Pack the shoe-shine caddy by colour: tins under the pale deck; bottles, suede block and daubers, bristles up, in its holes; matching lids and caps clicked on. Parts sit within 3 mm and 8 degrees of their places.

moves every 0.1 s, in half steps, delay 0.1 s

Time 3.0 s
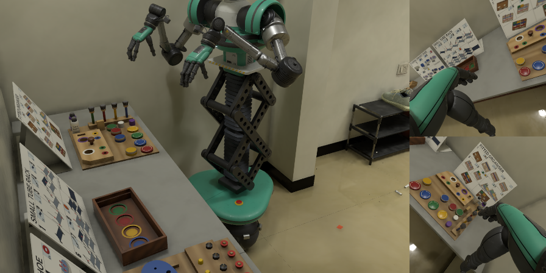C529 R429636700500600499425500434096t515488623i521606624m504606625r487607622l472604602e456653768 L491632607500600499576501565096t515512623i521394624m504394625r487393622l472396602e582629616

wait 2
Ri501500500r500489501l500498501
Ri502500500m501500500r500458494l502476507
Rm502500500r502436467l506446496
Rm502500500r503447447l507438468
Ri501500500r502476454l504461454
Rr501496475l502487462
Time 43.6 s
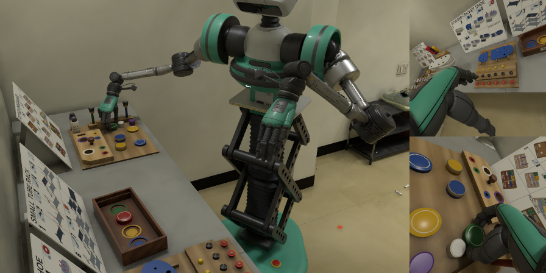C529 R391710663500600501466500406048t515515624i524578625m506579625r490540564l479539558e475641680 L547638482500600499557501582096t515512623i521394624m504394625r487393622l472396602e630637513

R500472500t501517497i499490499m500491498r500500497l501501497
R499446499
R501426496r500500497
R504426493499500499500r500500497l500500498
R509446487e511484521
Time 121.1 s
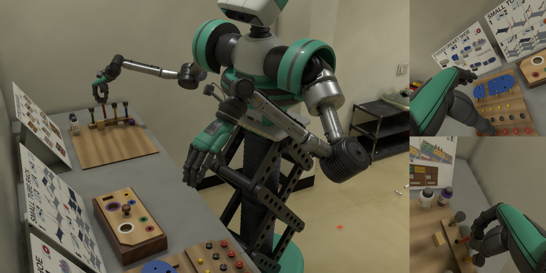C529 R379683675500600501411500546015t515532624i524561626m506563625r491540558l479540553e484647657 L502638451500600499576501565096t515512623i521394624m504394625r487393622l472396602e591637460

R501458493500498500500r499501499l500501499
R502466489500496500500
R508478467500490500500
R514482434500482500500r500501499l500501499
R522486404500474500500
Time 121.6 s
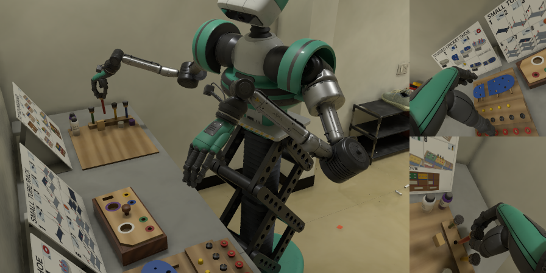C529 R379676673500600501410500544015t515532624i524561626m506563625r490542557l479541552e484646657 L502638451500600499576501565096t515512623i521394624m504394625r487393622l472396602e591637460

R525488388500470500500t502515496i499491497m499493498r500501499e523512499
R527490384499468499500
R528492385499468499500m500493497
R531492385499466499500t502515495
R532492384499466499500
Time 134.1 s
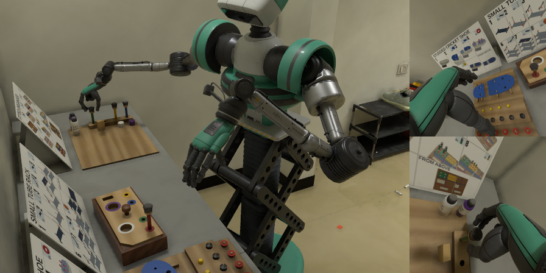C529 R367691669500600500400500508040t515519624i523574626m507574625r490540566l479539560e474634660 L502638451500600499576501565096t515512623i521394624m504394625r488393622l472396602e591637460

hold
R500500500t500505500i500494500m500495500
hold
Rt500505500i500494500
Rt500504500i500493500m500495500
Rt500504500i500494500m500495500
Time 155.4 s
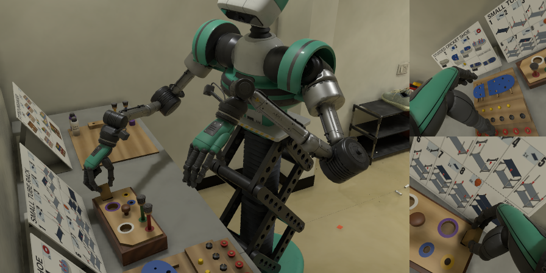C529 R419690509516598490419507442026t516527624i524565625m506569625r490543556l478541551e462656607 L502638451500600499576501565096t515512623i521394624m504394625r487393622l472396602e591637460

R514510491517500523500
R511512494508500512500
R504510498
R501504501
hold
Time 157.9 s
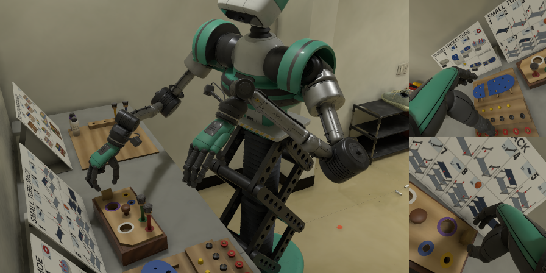C529 R421687509501600499417500444040t515521624i524576625m506575625r490540566l479539559e462656605 L502638451500600499576501565096t515512623i521394624m504394625r487393622l472396602e591637460

R471486598500524500500t500496501i500500501m500500501r500500501l500500501e498490574
R472490609500528500500e503488578
R471492613500530500500m500502500
R472490615503530500500
R473490613503530500500
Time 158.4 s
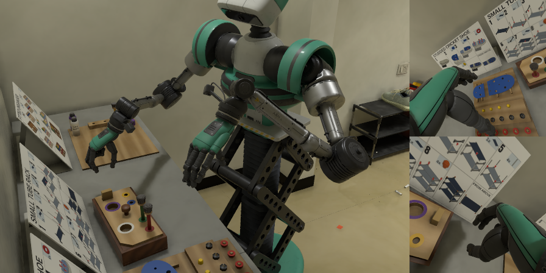C529 R414684533500600499407500463040t515520625i524575626m506574626r490540566l479539560e463654623 L502638451500600499576501565096t515512623i521394624m504394625r487393622l472396602e591637460

R476492613500530500500i500500499
R476494616500530500500
R478492617501530499500
R479492616503530500500
R482494616501530501500
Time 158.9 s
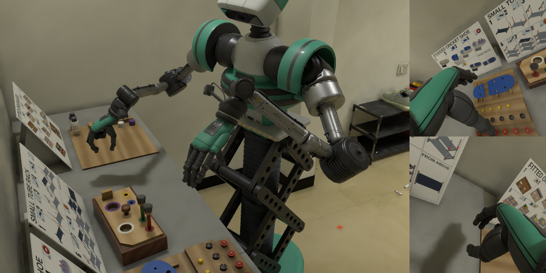C529 R408682561500600499401500488041t515519625i524575625m506575625r490540566l479539560e467648642 L502638451500600500576501565096t515512623i521394624m504394625r487393622l472396602e591637460

R485496616500530500500
R486496617501530499500
R486496617501530499500
R489496617503532500500
R491496618503532500500e554498530
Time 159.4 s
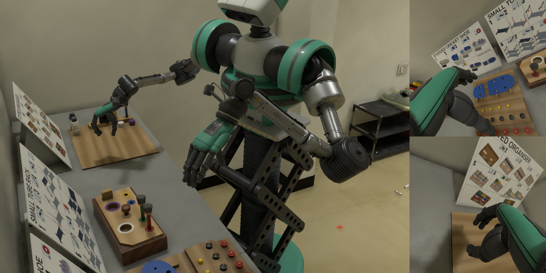C529 R404681590500600499401500514041t515519625i524575625m506575625r490540566l479539560e478642657 L502638451500600500576501565096t515512623i521394624m504394625r487393622l472396602e591637460

R492498619503532500500e552500526
R495500619500530500500e554502521
R495500619500530500500
R498498619501530499500
R499500620501532499500
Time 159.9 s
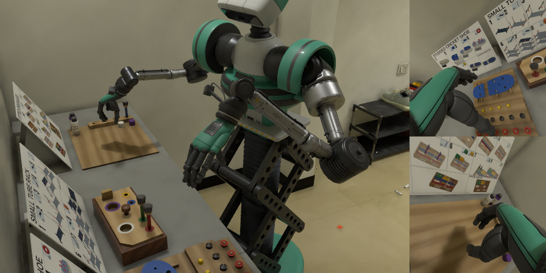C529 R402680619500600499408500539041t515519625i524575625m506575625r490540566l479539560e491643663 L502638451500600500576501565096t515512623i521394624m504394625r487393622l472396602e591637460

R501500619501532499500
R503500619501530501500e532498507
R505500617501530501500
R506500619501530501500
R508500617501530499500
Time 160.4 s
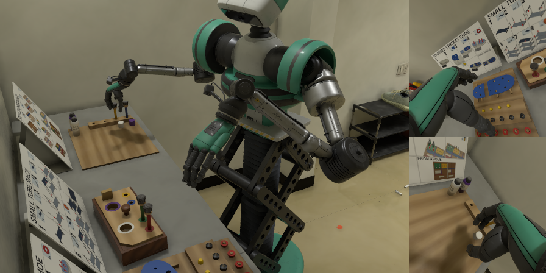C529 R402680649500600499421500562041t515519625i524575625m506575625r490540566l479539560e501644665 L502638451500600499576501565096t515512623i521394624m504394625r487393622l472396602e591637460

R508502617501530499500
R509504616503530500500e507494504
R510506611501528501500e506492505
R510508590501522501500e503494506
R509512562500516500500
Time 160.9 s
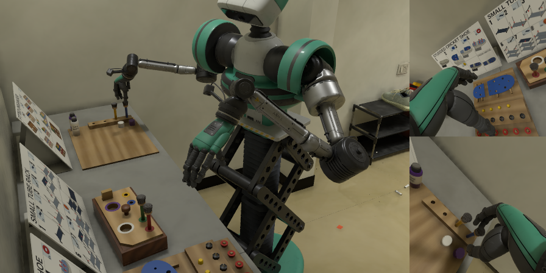C529 R404681678500600500440500580041t515519625i524575625m506575625r490540566l479539560e503643665 L502638451500600499576501565096t515512623i521394624m504394625r487393622l472396602e591637460

R504508531
R501502511503504500500
hold
hold
hold
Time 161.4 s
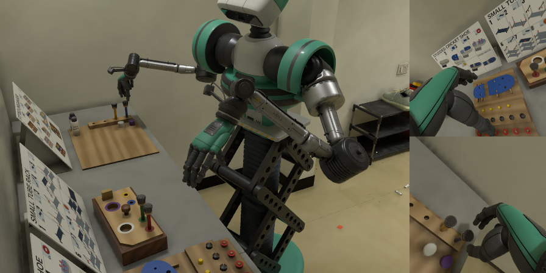C529 R405682687500600500446500584041t515519625i524575625m506575625r490540566l479539560e503643665 L502638451500600499576501565096t515512623i521394624m504394625r487393622l472396602e591637460

R497498500
R493504502499500501500
R494528500
R499552501
R500548500
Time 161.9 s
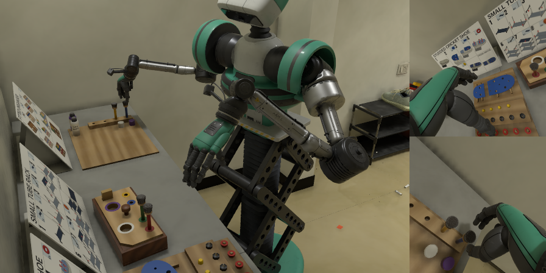C529 R404686687500600500446500584041t515519625i524575625m506575625r490540566l479539560e503643665 L502638451500600499576501565096t515512623i521394624m504394625r487393622l472396602e591637460

R500528500
R500510500
hold
hold
Rt500503500i500498500m500497500
Rt500506500i500496500m500495500
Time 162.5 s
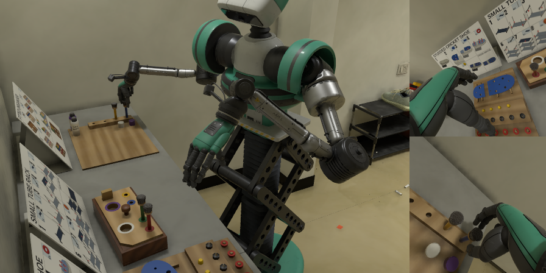C529 R404691687500600500446500584041t515519625i524575625m506575625r490540566l479539560e503645664 L502638451500600499576501565096t515512623i521394624m504394625r487393622l472396602e591637460

Ri500496500m500495500
Rt500505500i500496500m500495500
Rt500505500i500496500m500495500
Rt500505500i500496500m500495500
Rt499505500i500496500m500495500
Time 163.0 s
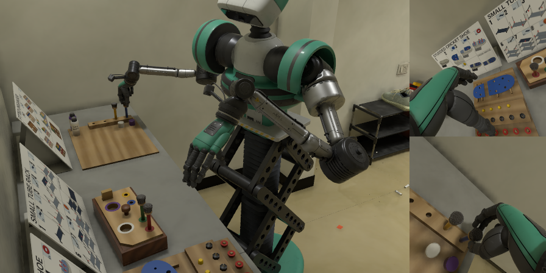C529 R404691687500600500446500584026t516527625i524569625m506567625r490540566l479539560e503645664 L502638451500600499576501565096t515512623i521394624m504394625r487393622l472396602e591637460

Rt499505500i500496500m500495500
Rt500504500i500496500m500495500
Rt500501500i500496501m500499500
Ri500496500
Rt500506499i499499500m500497499
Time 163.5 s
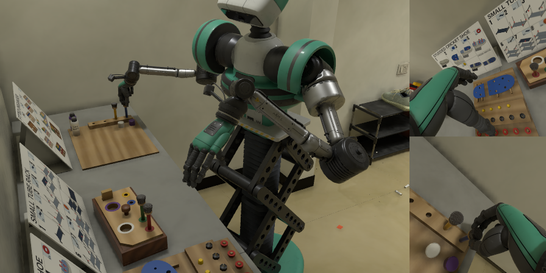C529 R404691687500600500446500584018t515530625i524564626m506562626r490540566l479539560e503645664 L502638451500600499576501565096t515512623i521394624m504394625r487393622l472396602e591637460

Rt501512496i499497498m500494497r500500498l500500498
Rt501514495m500493497r500500497
R500494500t501512496i499495498l501500497
R501466499t501512497r500500497
R501440499i499494499r500500497l501501498e498482511
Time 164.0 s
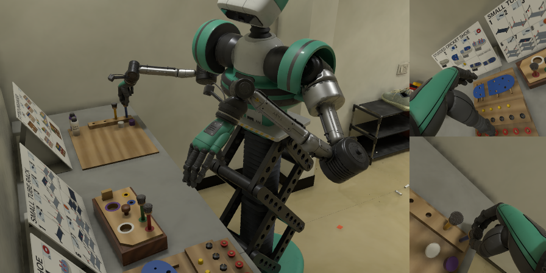C529 R404690687500600500446500584015t515532624i524564625m506562625r490540564l479539557e503645664 L502638451500600499576501565096t515512623i521394624m504394625r487393622l472396602e591637460

R500448500m499493498l500500498
R500476500r500500497l500500498
Rt500514496i499494498m500492497l500500498
Rr500500497l500501498
Rl500501498
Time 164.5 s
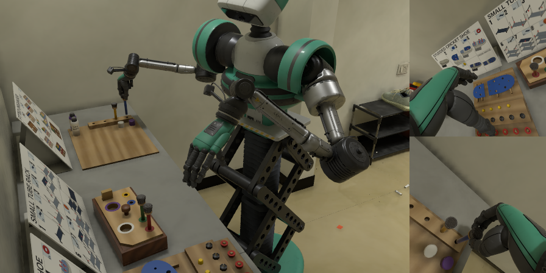C529 R404683687500600500446500584015t515532624i523563625m506561626r491540560l479540554e503643665 L502638451500600499576501565096t515512623i521394624m504394625r487393622l472396602e591637460

R498494493500496500500
R495486476500492500500r499501498l500501498
R487480448500486500500
R481478416500480500500i499494498
R479480392500472500500t500515495m499492497r500502499
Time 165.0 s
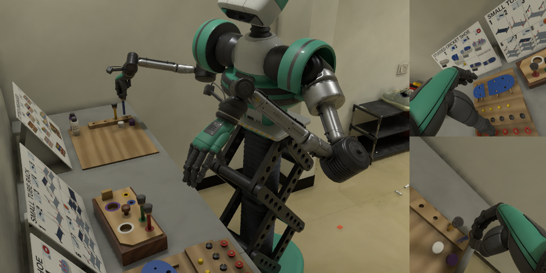C529 R402680680500600500440500580015t515532625i523563625m507561626r490541557l478541551e502643665 L502638451500600499576501565096t515512623i521394624m504394625r487393622l472396602e591637460

R478482381500468500500e482494502
R481484378500468500500t501516495i499493498
R485486379500468500500r500501500
R488488379500468500500m500491496
R491488379500466500500
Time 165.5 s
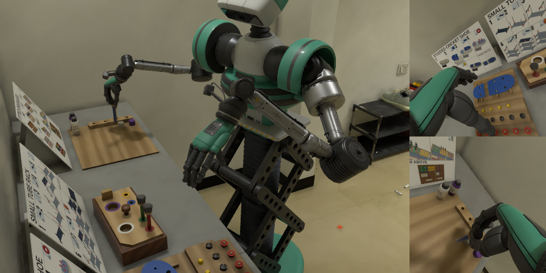C529 R398676651499600501421499561015t515533624i523563625m506561626r490542556l478542551e497642665 L502638451500600499576501565096t515512623i521394624m504394625r487393622l472396602e591637460

R495488377500466500500e463488499
R499488378500466500500e460484499
R502488378500466500500e456486495
R505488378497466500500e454488491
R509490379497466500500e451484488
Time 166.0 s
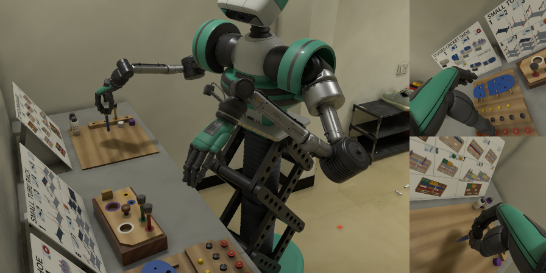C529 R397673620499600501407499536015t515533624i524563625m506561625r490543556l478542551e488639664 L502638451500600499576501565096t515512623i521394624m504394625r487393622l472396602e591637460

R512490379499466501500
R515490379500466500500
R521490379499466499500
R522490380497466500500
R526490381497466500500
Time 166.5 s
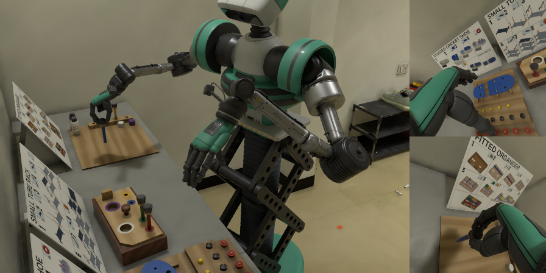C529 R402671589499600501400499507015t515533624i524563625m506561625r490543556l478542551e474634660 L502638451500600499576501565096t515512623i521394624m504394625r487393622l472396602e591637460

R529492384499466501500t500516495
R535492383499466501500
R538494383497466500500
R542494385499466499500
R545494384499466499500
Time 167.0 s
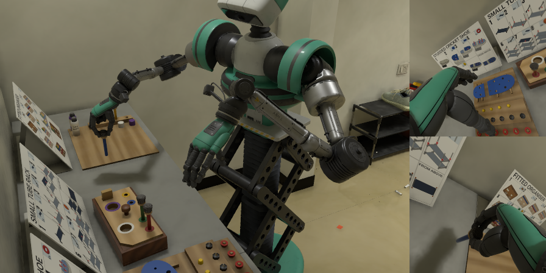C529 R409669563498600500402498481015t515533624i524563625m506561625r490543556l478542551e461634649 L502638451500600499576501565096t515512623i521394624m504394625r488393622l472396602e591637460

R549494386497466500500
R551494387497466500500
R555496388499466501500
R558496391500466500500
R562498392499468499500
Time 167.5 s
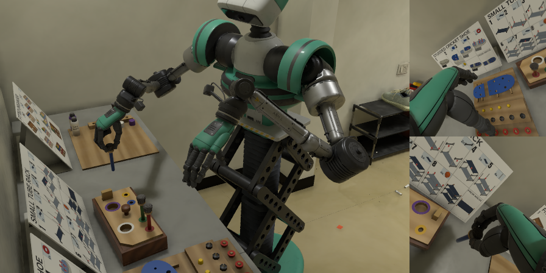C529 R423668532498600500413498451015t515533624i524563625m506561625r490543556l478542551e456645628 L502638451500600499576501565096t515512623i521394624m504394625r487393622l472396602e591637460

R565496395497468500500e493514421
R567498396497468500500
R562500408499470501500
R554502422500476500500
R537500450499484499500
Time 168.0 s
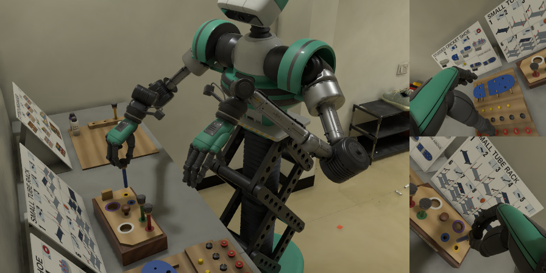C529 R439667507498600499430497429015t515533624i524563625m506561625r490543556l478542551e455649608 L502638451500600499576501565096t515512623i521394624m504394625r487393622l472396602e591637460

R519500476499492499500
hold
hold
hold
R493522499508500494500
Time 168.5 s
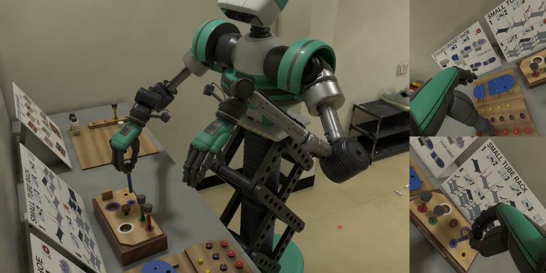C529 R443667503498600498433498425015t515533624i524563625m506561625r490543556l478542551e456650602 L502638451500600499576501565096t515512623i521394624m504394625r487393622l472396602e591637460

R487544494518500489500
R482550487522500485500t499515495
R484538482519500485500
R488528486511500488500
R493518493
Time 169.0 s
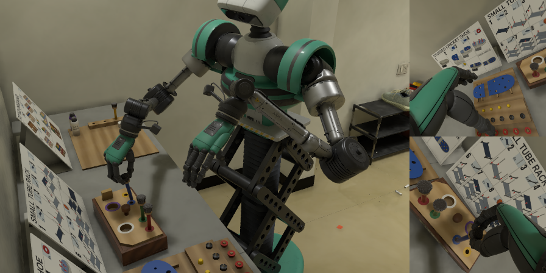C529 R440677500508599513434515426015t514533624i523563625m506561625r490543556l478542551e456649596 L502638451500600499576501565096t515512623i521394624m504394625r487393622l472396602e591637460

R494510497500500500500
R496504499
R503502503493500507500
R510502509485500514500
R516504518482500516500
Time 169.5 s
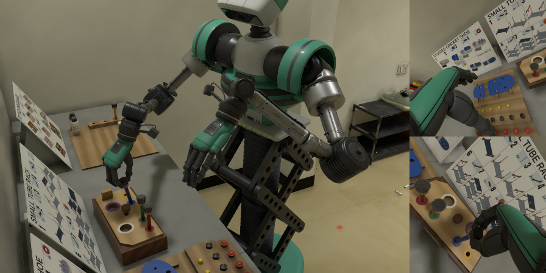C529 R439679500507599511434512426015t514533624i523563625m506561625r490543556l478542551e457649595 L502638451500600499576501565096t515512623i521394624m504394625r487393622l472396602e591637460

R515504519484500515500
R514508515486500512500
R509508508492500509500
R504506504
hold
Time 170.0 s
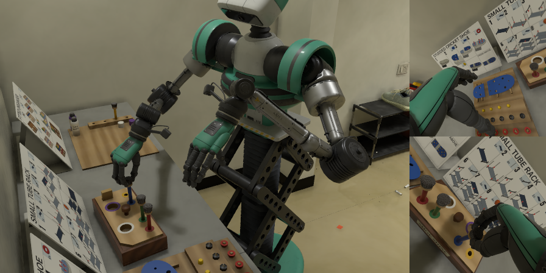C529 R442680503496600499433497426015t514533624i523563625m506562625r490543556l478542551e459653605 L502638451500600499576501565096t515512623i521394624m504394625r487393622l472396602e591637460

hold
Rt501515495
hold
R501504501
R501514501
R501516501t501508498i500497499m500495498
R500510500t499500500i500499500m500499500
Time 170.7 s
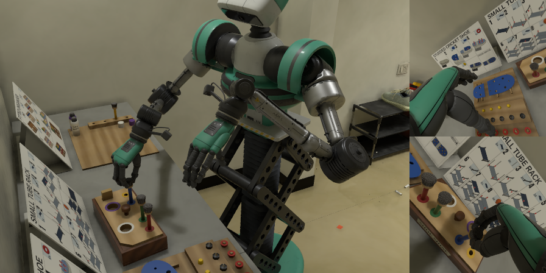C529 R442682503496600499433497426015t514532624i524563625m506561625r490543556l478542551e459653606 L502638451500600499576501565096t515512623i521394624m504394625r487393622l472396602e591637460

Rt500499500i500501500m500501500
Rt500499500i500502500m500502500
Rt500498500i500503500m500503500
Rt500498500i500503500m500503500
Rt501491500i500509500m500509500r500499502l500499501
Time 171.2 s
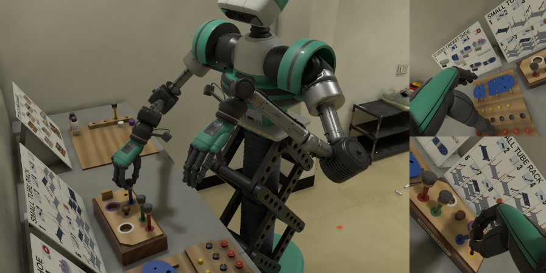C529 R442683503496600499433497426020t514530625i524566625m506564626r490543556l478542551e460653606 L502638451500600499576501565096t515512623i521394624m504394625r487393622l472396602e591637460

Rr500498506l501498505
Ri500505500l500499504
Rr500499503l500499503
Ri500499500r500500502l500500502
Rr500500502
R500484500
